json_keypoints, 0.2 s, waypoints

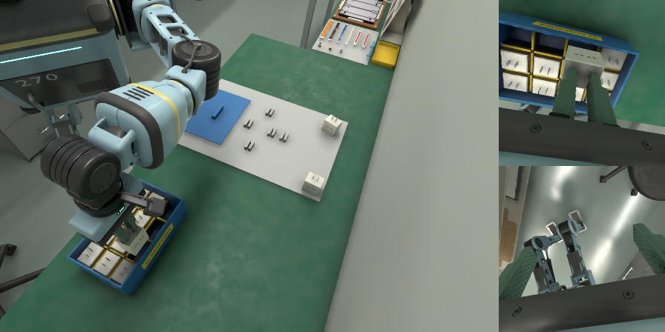R 280 -298 258, 0 0 -100, -26 -97 0, 110. L 617 65 149, 0 0 -100, 63 -77 0, 13. Base. Camera 908 152 682, -51 29 -81, 43 90 5
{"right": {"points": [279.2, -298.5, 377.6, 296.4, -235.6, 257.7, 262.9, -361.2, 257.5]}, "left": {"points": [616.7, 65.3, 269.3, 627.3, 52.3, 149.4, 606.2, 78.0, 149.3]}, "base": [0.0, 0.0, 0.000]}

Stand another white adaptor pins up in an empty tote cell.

{"right": {"points": [279.4, -298.3, 377.5, 295.8, -235.6, 257.5, 263.5, -361.5, 257.6]}, "left": {"points": [616.7, 65.5, 265.4, 623.1, 57.5, 145.4, 610.3, 73.1, 145.4]}, "base": [-0.1, 0.0, 0.000]}
